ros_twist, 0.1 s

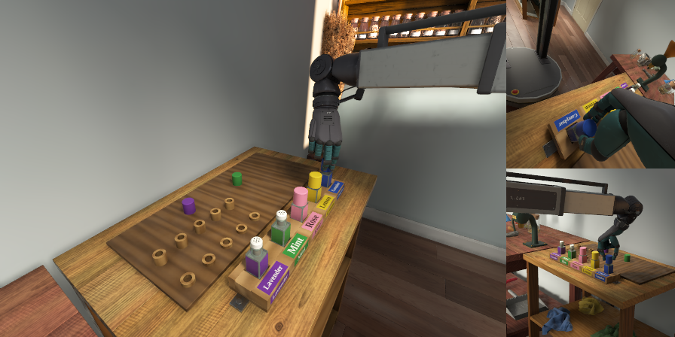R 623 -144 99, 5 -14 -99, -38 91 -15, 24, tips 14 27 122, 24 65 123, 7 66 123, -8 31 77, -18 32 69. Camera 498 428 367, 47 -75 -46, -85 -52 -2

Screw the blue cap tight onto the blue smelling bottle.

twist: {linear: {x: 0.003, y: -0.001, z: 0.006}, angular: {x: -0.01, y: 0.02, z: -2.27}}
gripper: {position: 0.008}
thumb: {thumb_x: 0.000, thumb_y: 0.000, thumb_z: 0.000}
index: {index_x: 0.002, index_y: -0.011, index_z: -0.011}
middle: {middle_x: 0.000, middle_y: 0.000, middle_z: -0.012}
ring: {ring_x: 0.000, ring_y: 0.000, ring_z: 0.000}
little: {little_x: 0.000, little_y: 0.000, little_z: 0.000}
